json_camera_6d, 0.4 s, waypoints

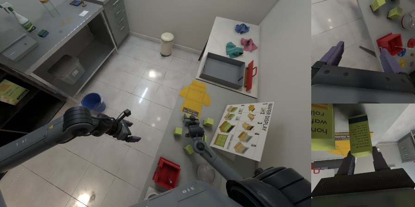R 257 99 810, 9 -35 93, -99 -11 5, 45. L -121 156 574, 45 35 82, 53 63 -56, 94. Base. Camera 1668, 0 -40 -92
{"right": {"position": [0.257, 0.099, 0.810], "rotation": [-0.085, 0.928, 0.362, -0.992, -0.112, 0.053], "gripper": 0.045}, "left": {"position": [-0.121, 0.156, 0.574], "rotation": [0.718, -0.689, -0.100, 0.531, 0.634, -0.562], "gripper": 0.094}, "base": [0.000, 0.000, 0.000]}

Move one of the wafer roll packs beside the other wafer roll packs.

{"right": {"position": [0.279, 0.079, 0.722], "rotation": [-0.154, 0.921, 0.359, -0.976, -0.199, 0.091], "gripper": 0.035}, "left": {"position": [-0.121, 0.156, 0.574], "rotation": [0.718, -0.689, -0.100, 0.531, 0.635, -0.561], "gripper": 0.094}, "base": [0.000, 0.000, 0.000]}
